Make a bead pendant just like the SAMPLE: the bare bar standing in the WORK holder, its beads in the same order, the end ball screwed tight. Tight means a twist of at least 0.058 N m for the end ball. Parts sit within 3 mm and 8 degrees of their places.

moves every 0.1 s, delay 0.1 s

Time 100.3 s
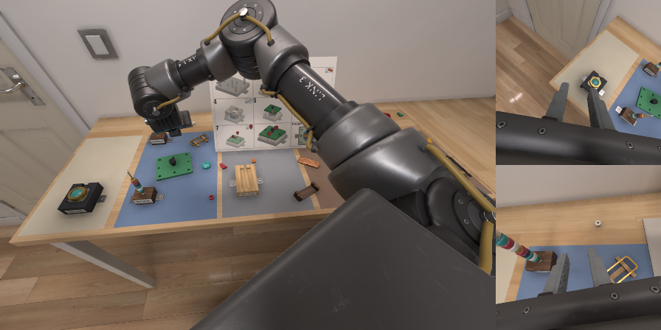C548 R439606395482567572597499525029e503528352 L378561293461573556582499557030e371492207 E465548

R513519543501511501500
R506518530501505500500
R502512515501502500500
hold
hold
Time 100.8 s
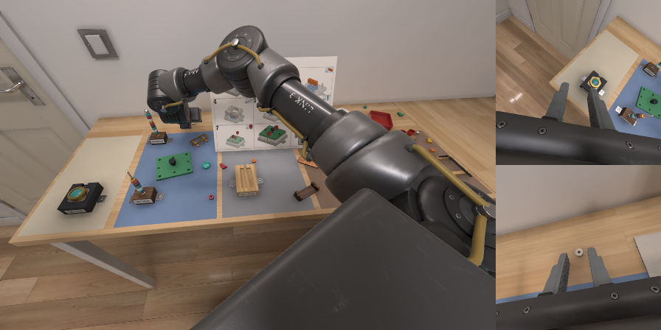C548 R444614415494566575600500508029e501538353 L378561293461573556582500557030e371492207 E465548

R500500499
hold
R499503504
R499508509e499512502
R499511512e501516503
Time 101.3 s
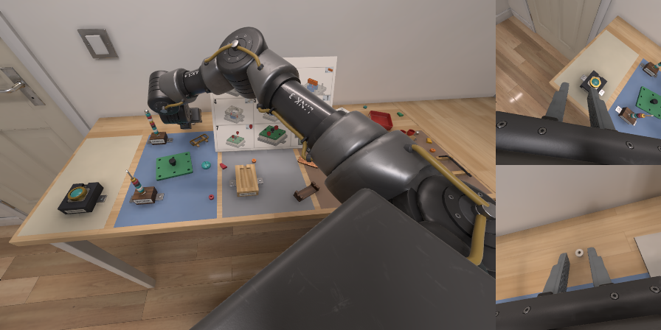C548 R444614415494566575600500508029e501539353 L378561293461573556582499557030e371492207 E465548

R499512513e499516502
R499511510
R499509505
R500505502
R500503501
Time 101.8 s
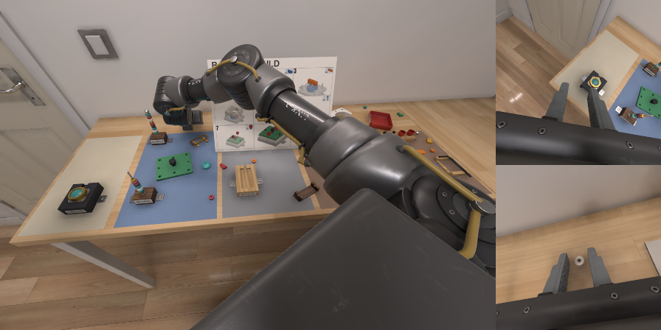C548 R444620420494566575600500508029e501546353 L378561293461573556582499557030e371492207 E465548

hold
hold
R500500500500500500471
hold
hold
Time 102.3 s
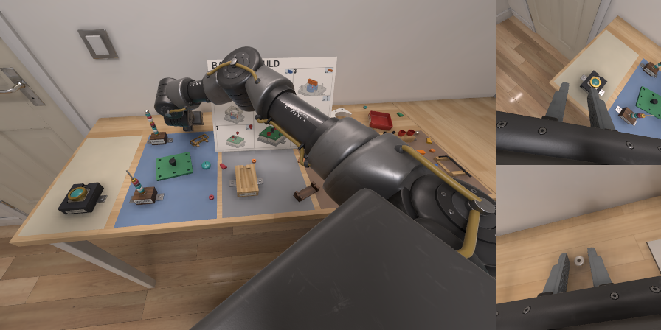C548 R444621421494566575600500508029e501547353 L378561293461573556582499557030e371492207 E465548

hold
hold
hold
R500483498500497500500
R498469493499494501500
R495466473498491502500
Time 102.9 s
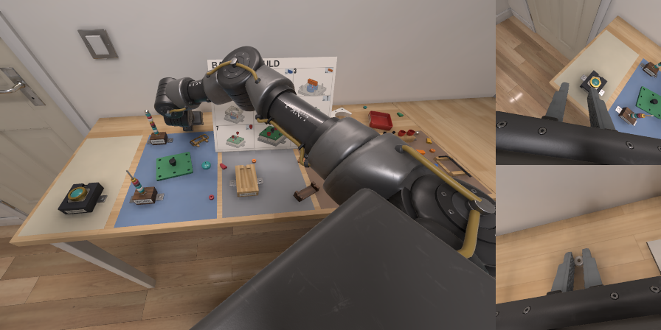C548 R444619420493566575600500510014e502545354 L378561293461573556582499557030e371492207 E465548

R491477450498488502500
R488483438499486502500
R486484435498485501500
R486482436498484501500e505476496
R486480436499482501500e503475494
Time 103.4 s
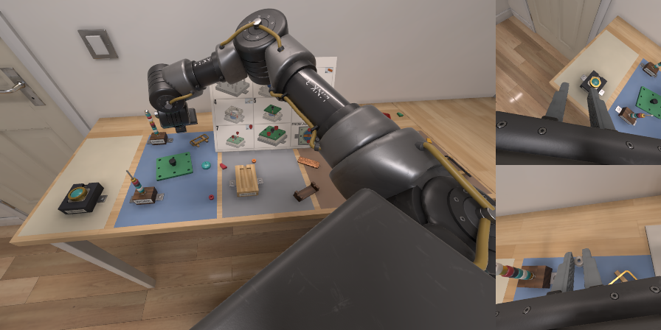C548 R439606397475567570595504530014e510531356 L378561293461573556582499557030e371492207 E465548

R486478436500480501500e503475493
R486478437500480500500
R486476436500479500500
R487475436501478499500
R487475436501477499500
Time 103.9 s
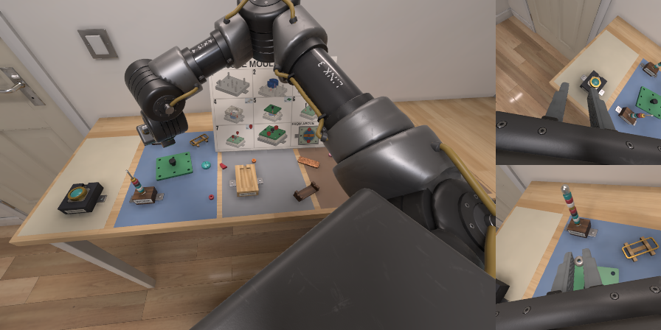C548 R432595365452566558580505560014e511519352 L378561293461573556582499557030e371492207 E465548

R487476436502477499500
R488479438502476499500e497483489
R489486444502478499500e496488491
R492499461501484499500e495499496
R495510478500491500500
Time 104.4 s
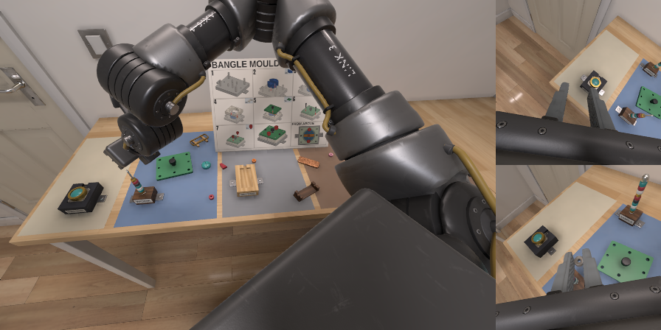C548 R426584334434566537550501587014e509510347 L378561293461573556582499557030e371492207 E465548

R498510491500496500500
hold
R500500500
hold
hold
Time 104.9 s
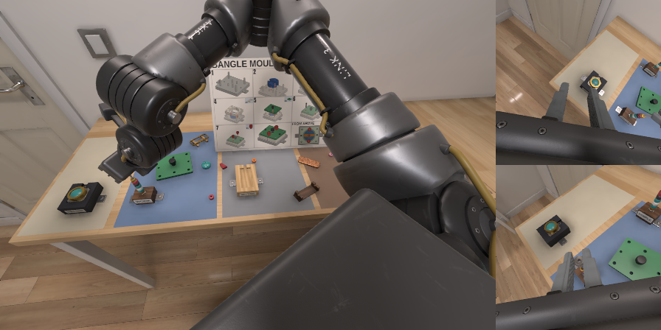C548 R424586328432566532542500591014e507512347 L378560293461573556582499557030e371492207 E465548

R500501501
R500503501
R500504500
R500505499
R500505500
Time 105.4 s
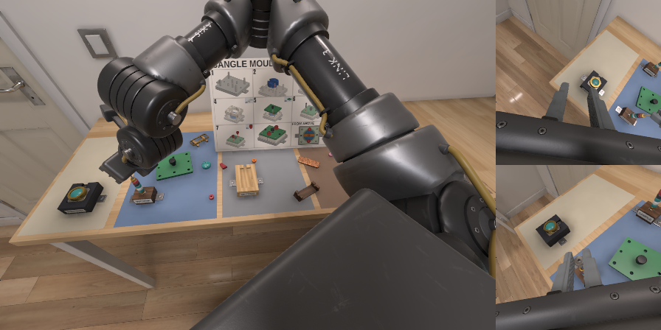C548 R424587328432566532543500591014e507512347 L378560293461573556582499557030e371492207 E465548

R500505500
R500504500
hold
hold
hold
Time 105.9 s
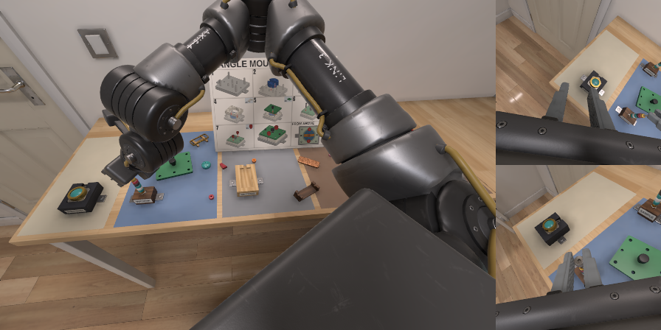C548 R424590328432566532543500591014e506514347 L378560293461573556582499557030e371492207 E465548

R501510500
R501519500
R500518501
R500509501500500500515
R500502500
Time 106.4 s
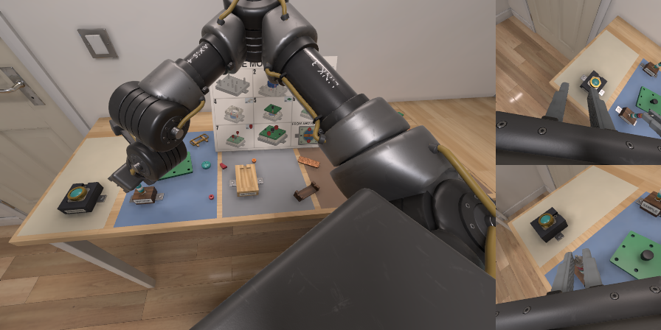C548 R424595328432566532543500590014e505518349 L378561293461573556582499557030e371492207 E465548

hold
hold
hold
hold
R513495494500501500500 L514506511500504500500
R527489491499502499500 L529512522501509500500
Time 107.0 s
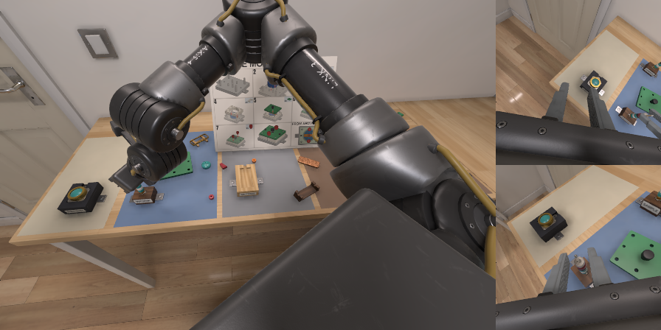C548 R424596328432566532543500590029e505519349 L378561293461573556582499557030e371492207 E465548

R535482506498506498500e517470495 L543519532501513500500
R536479528498510496500 L551522537501514499500
R535478545498512496500 L556525538501515499500e514504552
R532480552498513496500 L557526535502516500500e516508551
R533482554498513497500 L558528530502516500500e518511551
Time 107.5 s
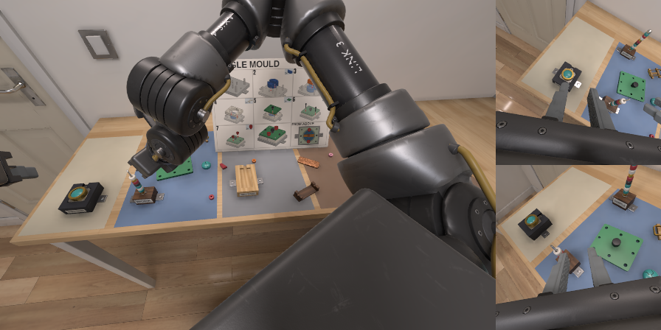C548 R440588336439569538553500585029e516508349 L399570308474572564592498540030e376494228 E465548

R534484552499513498500 L559528525503516500500e519515551
R537487551500513499500 L561529521504516500500e521518551
R540491550501514500500 L562530518504516500500e523522550
R543495549502514502500 L562532514504516501500e525526549
R543498545503512503500 L561532510505516501500e525531547
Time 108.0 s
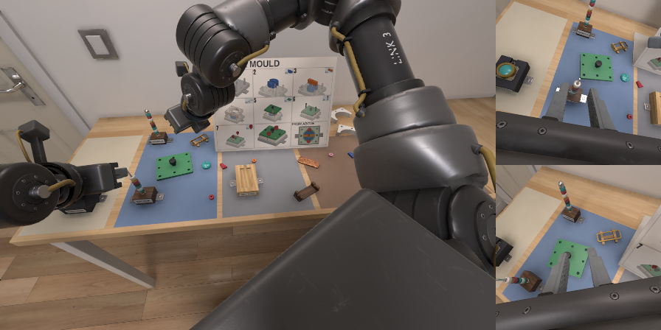C548 R458580362451571550571500570029e540506355 L429585320492569572599498513030e387501254 E465548

R540501539503511503500 L561533503505517500500e527533543
R533501531503509502500 L560534498506517500500
R520501518503505501500 L558536494506516500500
L554536494506514500500
L540533500504510500500
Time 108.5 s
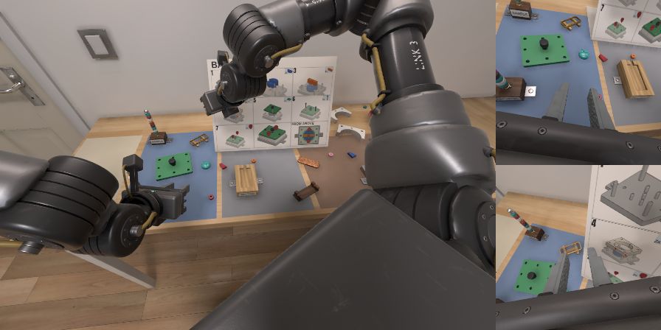C548 R476580380457567561582500557029e558511358 L460602322513562577599499484030e401519276 E465548

L526528506503506500500
R499500499 L511516507
hold
L500500500
hold
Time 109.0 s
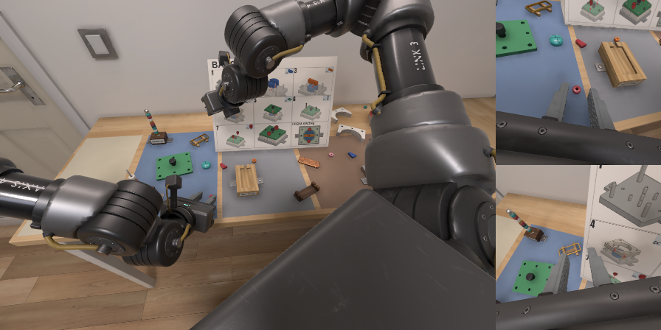C548 R476580380457566561582500557029e558511358 L473614323521559578597500474030e405537283 E465548

hold
L501505506
L503510512
L503512513
L503511511
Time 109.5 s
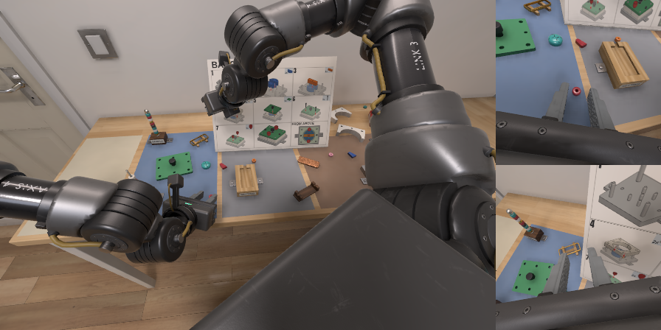C548 R476580380457566561582500557029e558511358 L473616326521559578597500474030e403541283 E465548

L502509507
L501507503
L500505501
hold
hold
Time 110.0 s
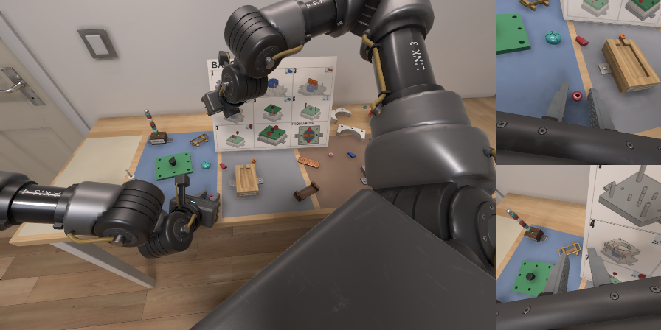C548 R476580380457566561582500557029e558511358 L474620329521559578597500474030e401548283 E465548

L500500499
L500500499500501500470
hold
hold
hold
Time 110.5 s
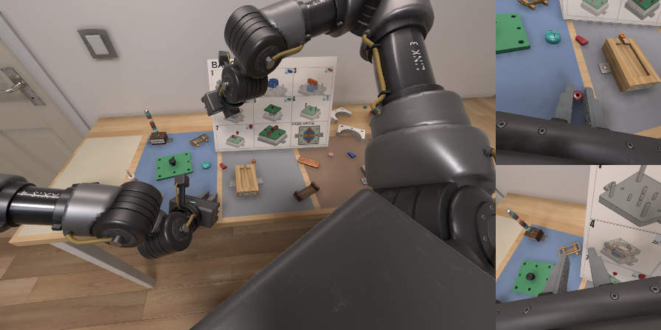C548 R476580380457566561582500557029e558511358 L474620329521559578596500473015e400548282 E465548

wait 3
L500500500
hold
hold
L499483500499500500500e507475503
L495466500
L478458502
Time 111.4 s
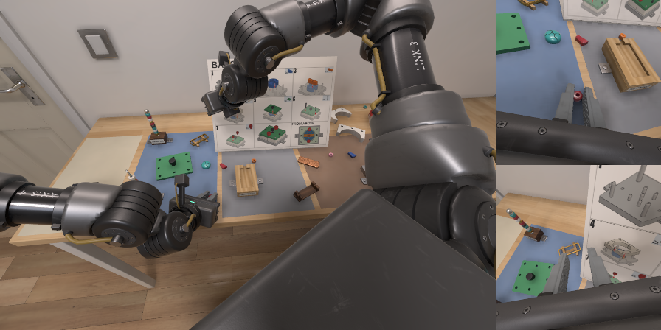C548 R476580380457566561582500557029e558511358 L474618329522559578596500473015e401546282 E465548

L459461504498499500500
L446462505498496500500
L442464503499493500500
L441467499500487500500e475465465
L441468496501483500500e486460468
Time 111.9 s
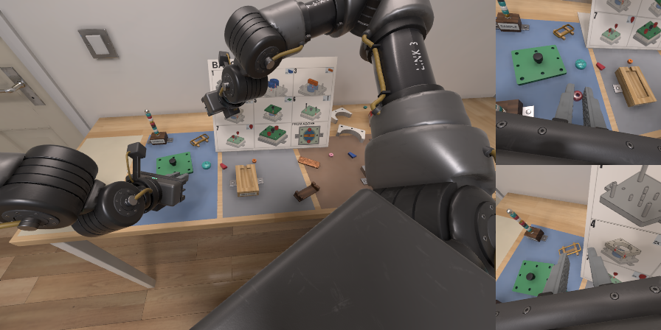C548 R476580380457566561582500558029e558512358 L457600330519561577597500477015e385527268 E465548

L444468496501481501500e493460472
L450471497501483501500e497467476
L464486498501488500500e498484486
L479503499501493500500
L491508501
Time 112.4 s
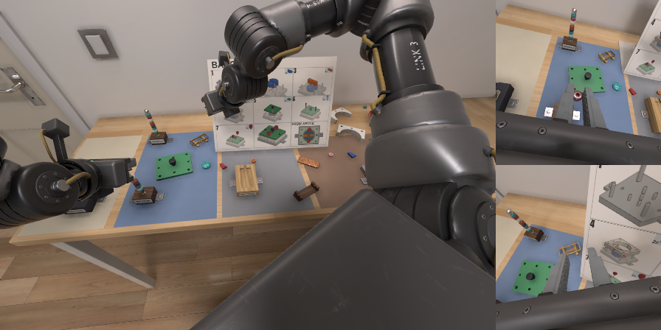C548 R476580380457566561582500558029e558511359 L428584329496559580600500505015e380511255 E465548

L497505501
L500501500500499501500
hold
hold
hold
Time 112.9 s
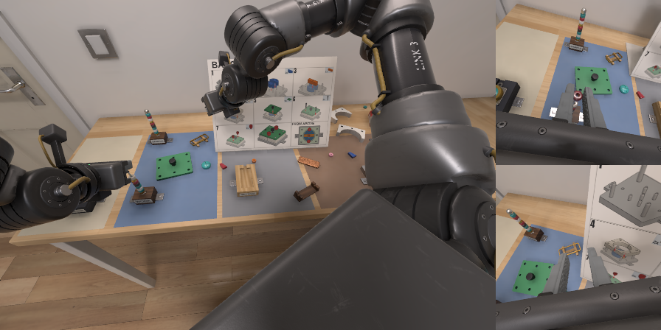C548 R476580380457566561582500557029e558511358 L426586329493559581600500509015e380512256 E465548

L500501500
L500502500
L500504500
L500505500
L500505500
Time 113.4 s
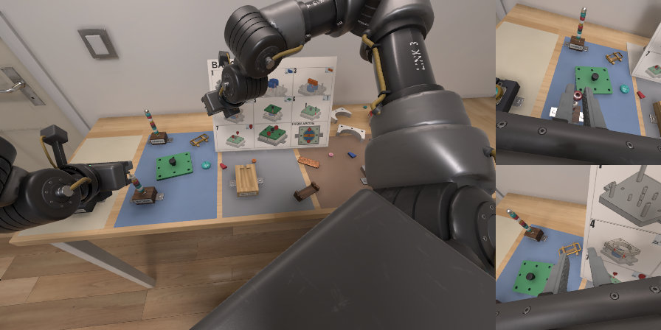C548 R476580380457566561582500557029e558511358 L426587329493559581600500509015e380513256 E465548

L500505500
L500504499
hold
hold
L500500500
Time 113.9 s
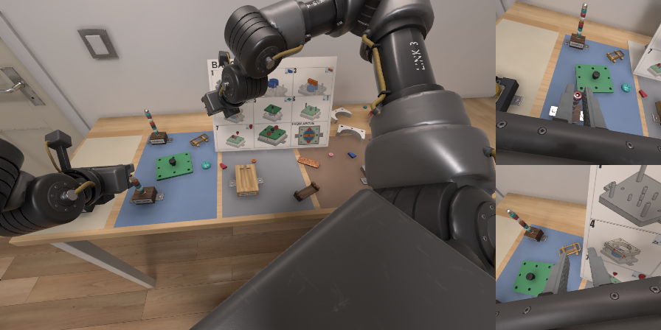C548 R476580380457566561582500557029e558511358 L426589329493559581600500509015e379515257 E465548

hold
L500501500
L500505500
L500510500
L500510500
L500507500500500500515
hold
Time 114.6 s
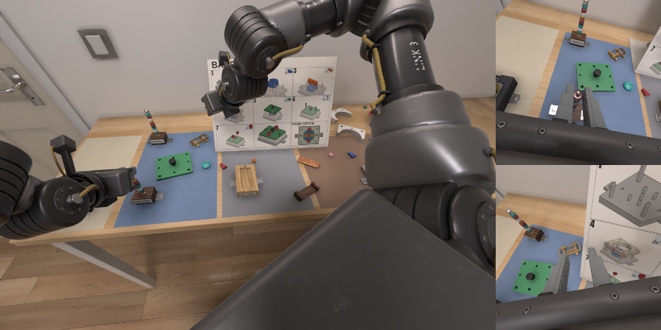C548 R476580380457566561582500557029e558511358 L426592329493559580600500509015e379518258 E465548

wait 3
L500500500
hold
hold
R508485504504497502500 L502494484500499500500
R519471509508493504500 L498489470500497499500
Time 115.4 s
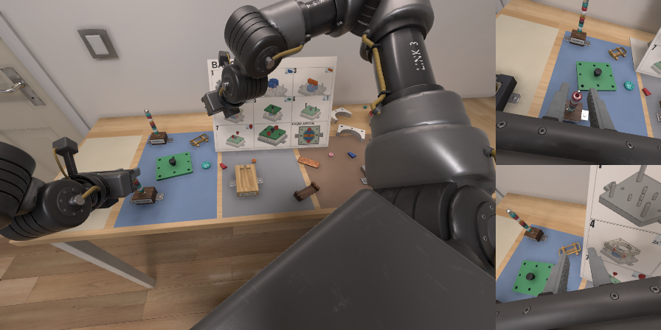C548 R476580380457566561582500557029e558511358 L426593329493559580600500509030e379518258 E465548

R537463510511491505500 L478490471500492500500e501475485
R551466509512491505500 L455497480499487500500e487489476
R559476506511492504500 L438505485498484499500e474503469
R561487504509494503500 L433510484498483499500e469511466
R563495500507496502500 L434511479498484499500e471512464
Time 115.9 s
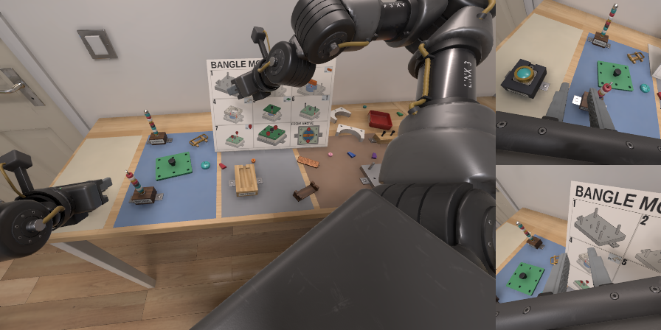C548 R495565384444552565573494568029e593522352 L410591318481560578597499524030e375512249 E465548

R565500498505497502500 L437509474498484499500e475509462
R567505497504498501500 L440505469498484499500
R566509496503499501500 L441504466498484500500
R564512496503500500500 L440504467497484499500
R565514496502501500500e525567445 L439506469497483499500e485508460
